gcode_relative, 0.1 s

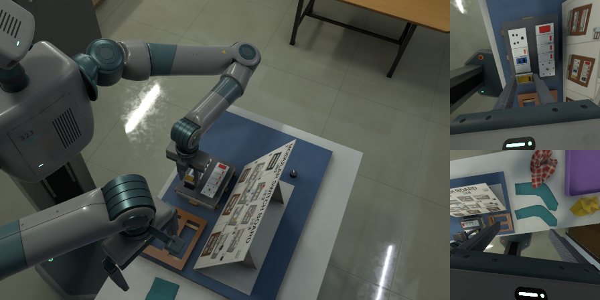R 595 -78 1278, 0 0 -100, 0 -100 0, 128. L 369 263 905, 0 1 -100, 96 27 0, 44. Base. Camera 892 -219 2133, -35 44 -83, 76 65 3

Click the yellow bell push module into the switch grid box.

T1 G91 G1 X-0.3 Y0.3 Z0.2
T2 G91 G1 X0.0 Y0.0 Z0.0 A0.0 B0.0 C0.0 S31.8
